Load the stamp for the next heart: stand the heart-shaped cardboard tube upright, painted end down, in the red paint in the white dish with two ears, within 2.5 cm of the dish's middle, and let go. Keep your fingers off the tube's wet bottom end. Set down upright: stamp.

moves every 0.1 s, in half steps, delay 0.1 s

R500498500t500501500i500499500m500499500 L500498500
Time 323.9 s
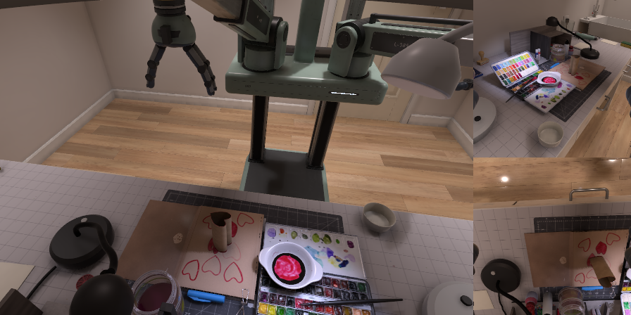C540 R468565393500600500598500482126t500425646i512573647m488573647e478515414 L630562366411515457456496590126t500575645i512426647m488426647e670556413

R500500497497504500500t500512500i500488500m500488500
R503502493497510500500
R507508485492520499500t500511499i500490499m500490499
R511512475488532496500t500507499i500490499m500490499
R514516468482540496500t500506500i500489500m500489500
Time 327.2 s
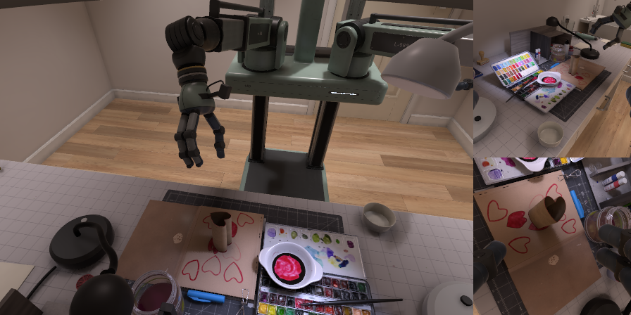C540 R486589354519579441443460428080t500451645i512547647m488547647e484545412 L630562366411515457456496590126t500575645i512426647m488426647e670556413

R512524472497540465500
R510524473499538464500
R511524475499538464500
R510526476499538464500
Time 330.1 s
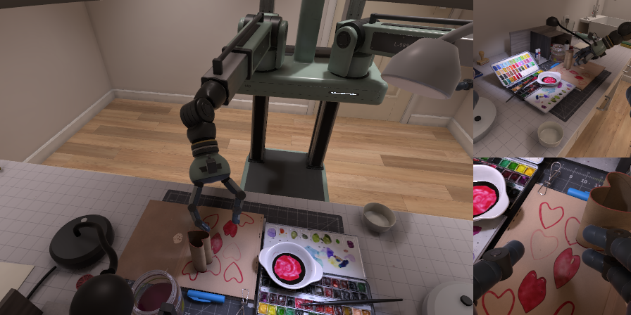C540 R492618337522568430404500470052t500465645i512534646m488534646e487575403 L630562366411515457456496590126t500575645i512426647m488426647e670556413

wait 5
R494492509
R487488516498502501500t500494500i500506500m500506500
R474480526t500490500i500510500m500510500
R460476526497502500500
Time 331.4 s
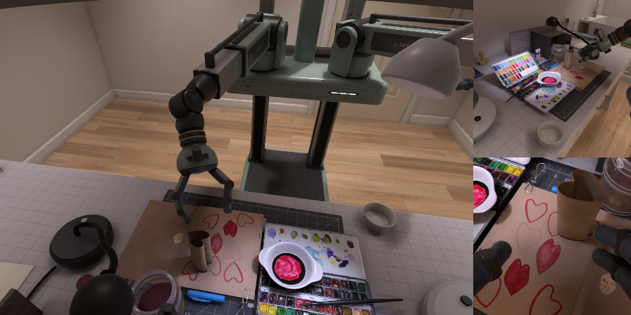C540 R482614339520567429404499472071t500455645i512543646m488543646e480572406 L630562366411515457456496590126t500575645i512426647m488426647e670556413

R478508445
R492516440497504500500t500505500i500496500m500496500
R502518440t500504500i500497500m500497500
R509518447t500505500i500495500m500495500
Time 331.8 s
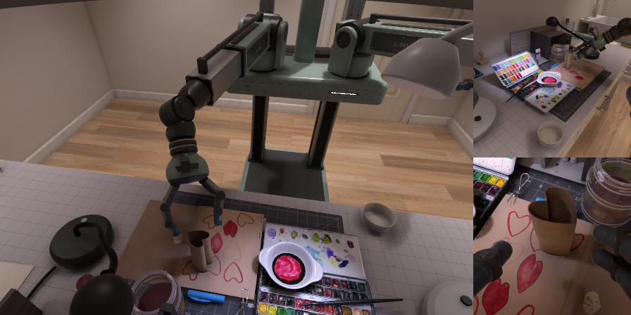C540 R480616331519566428403500474066t500458645i512541646m488541646e478574398 L630562366411515457456496590126t500575645i512426647m488426647e670556413

R510514459497502500500t500505500i500495500m500495500
R506512471t500505500i500495500m500495500
Rt500504500i500495500m500495500
R501502492t500503500i500497500m500497500
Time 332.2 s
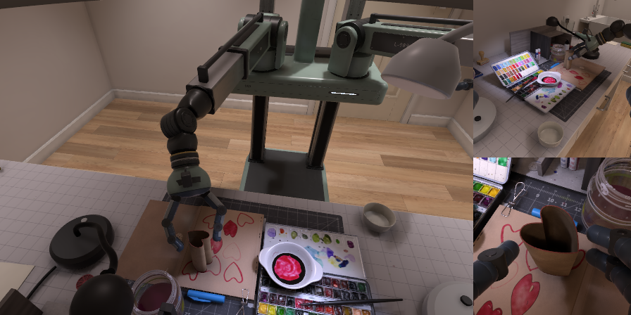C540 R481618325519565427403499475056t500463645i512536647m488536647e478576393 L630562366411515457456496590126t500575645i512426647m488426647e670556413

Ri500498500m500498500
Rt500503500i500498500m500498500
Rt500500501i500499500m500499500
hold
Rt500505500i500495500m500495500
R501500502
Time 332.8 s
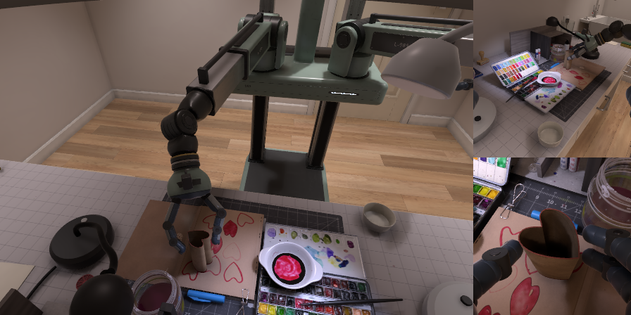C540 R481618325519565427403499475052t500465646i512534647m488534647e479576393 L630562366411515457456496590126t500575645i512426647m488426647e670556413

R501502502t500506500i500495500m500495500
Rt500505500i500495500m500495500
Rt500505500i500495500m500495500
Rt500501500i500495500m500499500
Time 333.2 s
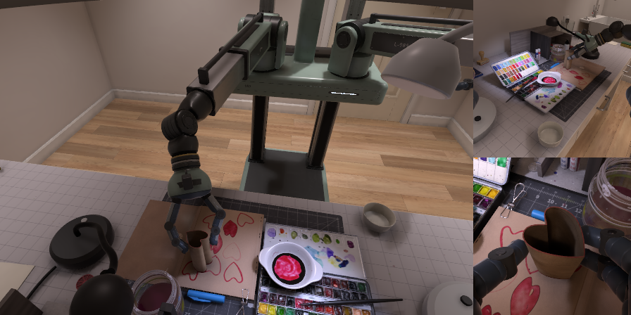C540 R481618325519565427403499475039t500471646i512528647m488528647e479576393 L630562366411515457456496590126t500575645i512426647m488426647e670556413

Rt500503499i500499499m500498499
Rt500507498i500497499m500496499
R500498500t500511497i500495498m500494498
R506488501i500494499m500493499
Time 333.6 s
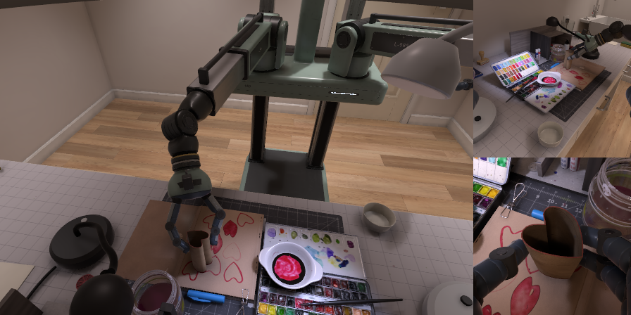C540 R481618325519565427403499475038t500472646i512527646m488528646e479576393 L630562366411515457456496590126t500575645i512426647m488426647e670556413

R514476500500502500500i500493499
R539458497
R567446494500504500500
R593448493500504500500
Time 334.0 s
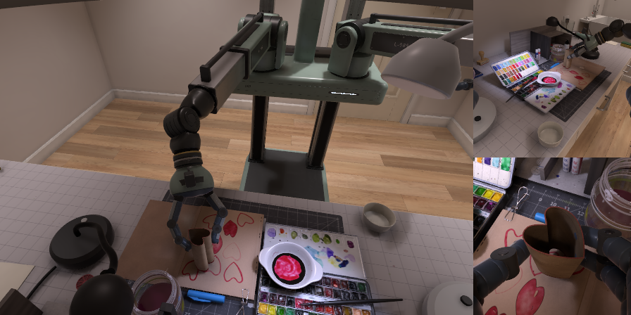C540 R486614324518565426403499476037t500473645i512527647m488528647e483572393 L630562366411515457456496590126t500575645i512426647m488426647e670556413

R609454491500506500500
R618468490
R622476489500504500500
R622484489500504500500
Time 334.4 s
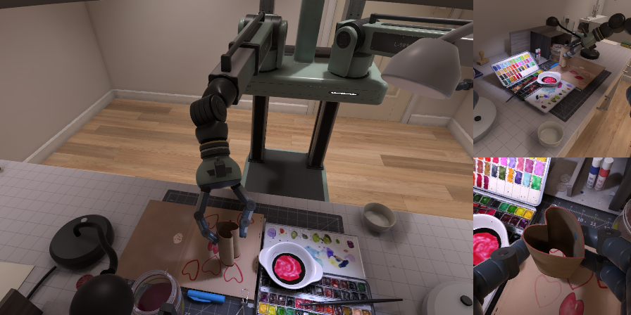C540 R503608323516565426402499478037t500473645i512527647m488528647e499567392 L630562366411515457456496590126t500575645i512426647m488426647e670556413

R622492489500504500500
R613500491500504500500
R602506491499504498500
R579508493
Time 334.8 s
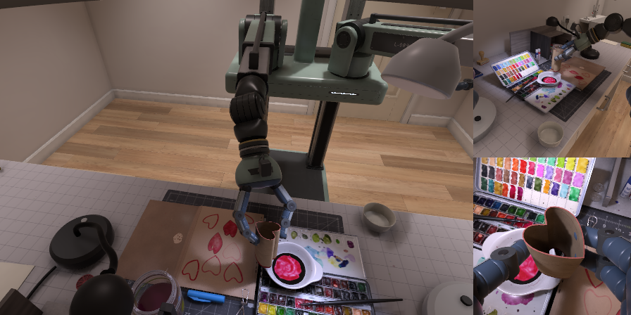C540 R519607321514566426402499480037t500473645i512527647m488528647e515567391 L630562366411515457456496590126t500575645i512426647m488426647e670556413

R554508496
R530506498500502500500
hold
hold
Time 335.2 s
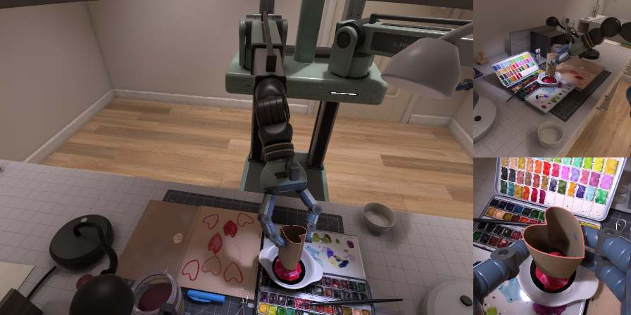C540 R528609321514565426402499482037t500473645i512527647m488528647e521568391 L630562366411515457456496590126t500575645i512426647m488426647e670556413

hold
hold
hold
R500502500
R500508500
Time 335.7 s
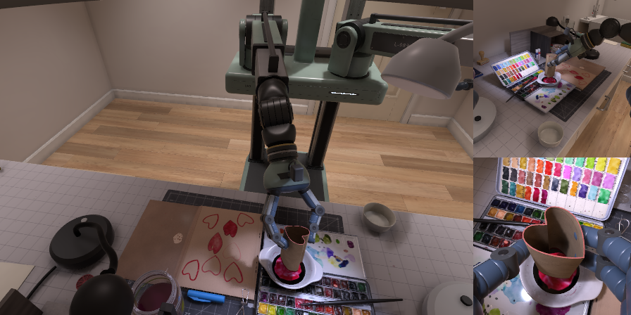C540 R528609321513565425402499482037t500473645i512527647m488528647e521568391 L630562366411515457456496590126t500575645i512426647m488426647e670556413

R500512500500500503500
R501514502
R501514502
R501514502
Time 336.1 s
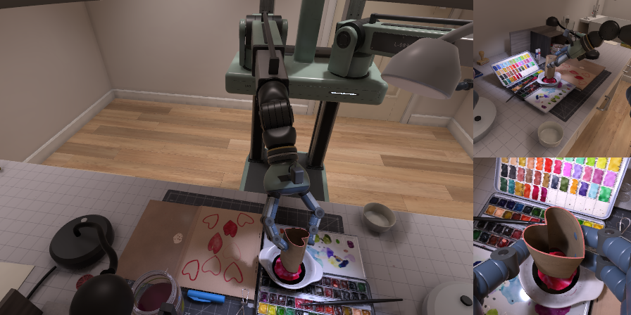C540 R529611321513565425402498482037t500473645i512527647m488528647e522570391 L630562366411515457456496590126t500575645i512426647m488426647e670556413

R500514500500500503500
R502514499
R500514500
R500514500
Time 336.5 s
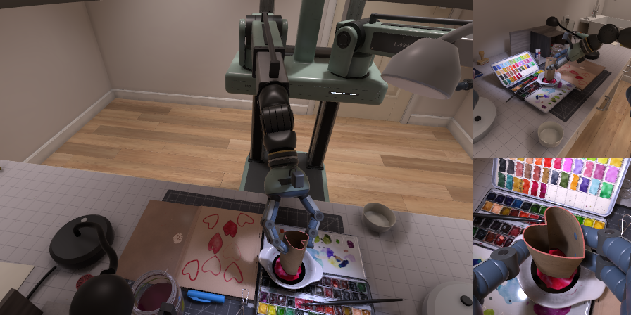C540 R529613320512565425402497482037t500473645i512527647m488528647e522572391 L630562366411515457456496590126t500575645i512426647m488426647e670556413

R500514500
R500514500
R500514500
R500514500
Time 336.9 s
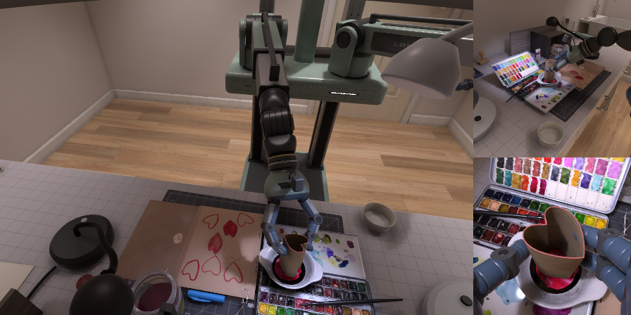C540 R529616320512565425402497482037t500473645i512527647m488528647e522574391 L630562366411515457456496590126t500575645i512426647m488426647e670556413

R498512501
R500498500
R498498501
hold
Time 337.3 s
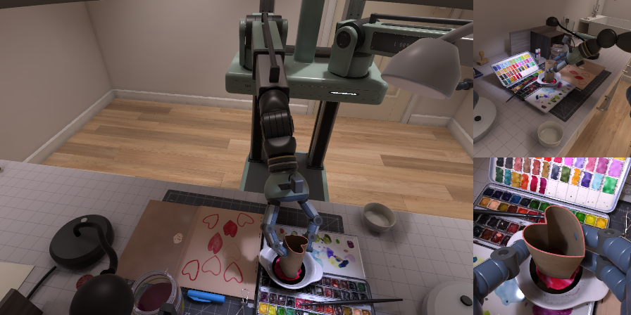C540 R529616320512565425402497482037t500473645i512527647m488528647e522574391 L630562366411515457456496590126t500575645i512426647m488426647e670556413

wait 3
Rt500508498m500493498
Rt500504499i500497499m500497499
Rt500499500i500501500m500501500
Rt500498500i500503500m500503500
Rt500496500i500504500m500504500
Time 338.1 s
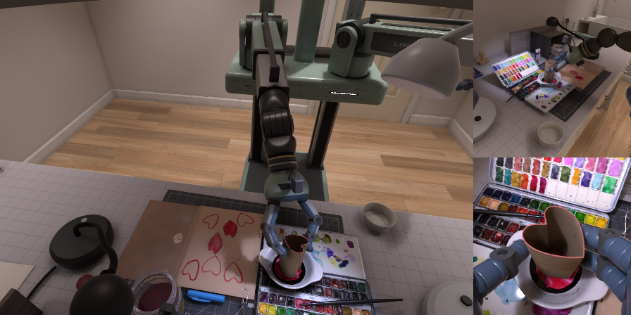C540 R529616321512565425402497482041t500471646i512529647m488530647e522574391 L630562366411515457456496590126t500575645i512426647m488426647e670556413

Rt500491500i500509500m500509500
Ri500507500m500506500
hold
Rt500499500i500501500
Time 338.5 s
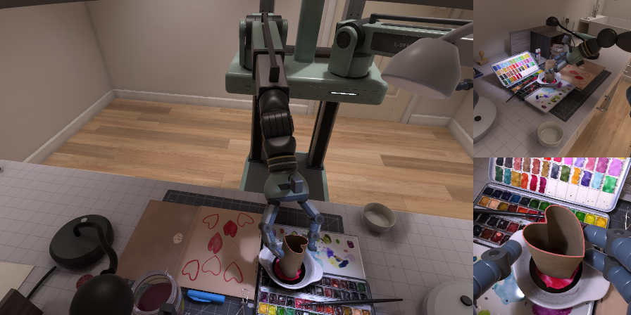C540 R529616320512565425402497482056t500463646i512536647m488536647e522574391 L630562366411515457456496590126t500575645i512426647m488426647e670556413

R500490503t500488500i500512500m500512500
R500480503
R498458511
R497434520
R493414532
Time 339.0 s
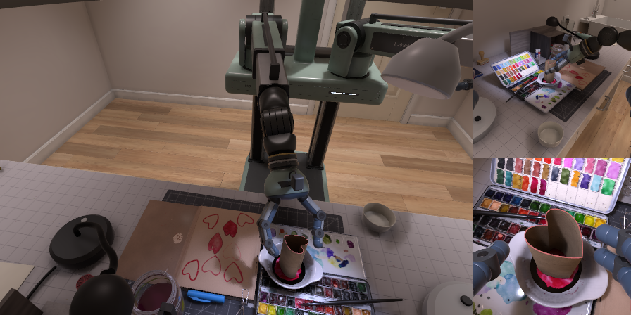C540 R529611322512565425402497482078t500452646i512547647m488547647e522570392 L630562366411515457456496590126t500575645i512426647m488426647e670556413

R492406540
R490406551
R488412560
R490426559
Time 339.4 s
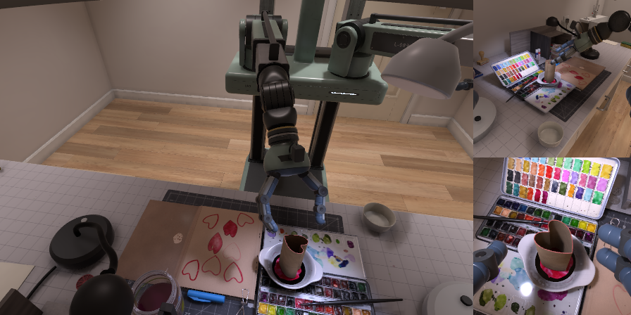C540 R528599328512565425402497482079t500451646i512547647m488548647e521559399 L630562366411515457456496590126t500575645i512426647m488426647e670556413

R492444547
R493464532
hold
hold
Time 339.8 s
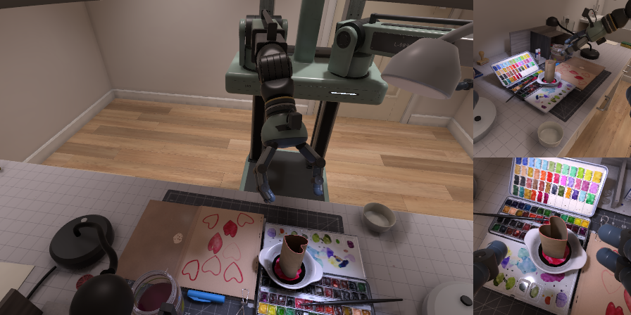C540 R526590335512565425402497482079t500451646i512547647m488548647e520553405 L630562366411515457456496590126t500575645i512426647m488426647e670556413

R500496503
hold
hold
hold
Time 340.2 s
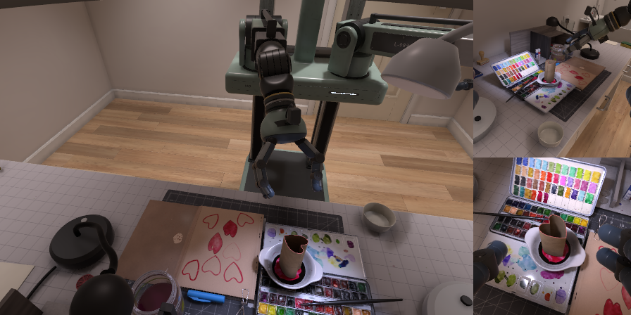C540 R526590335512565425402497482079t500451646i512547647m488548647e520553406 L630562366411515457456496590126t500575645i512426647m488426647e670556413

hold
hold
hold
hold
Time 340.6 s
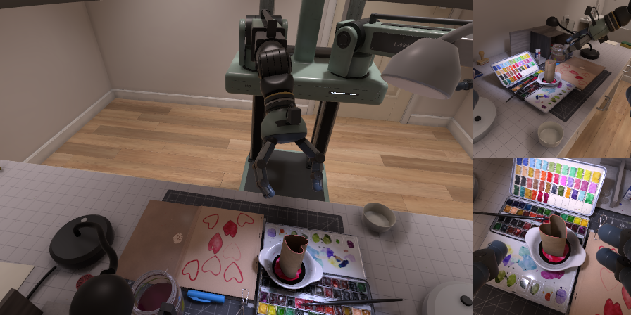C540 R526590335512565425402497482079t500451646i512547647m488548647e520553406 L630562366411515457456496590126t500575645i512426647m488426647e670556413

hold
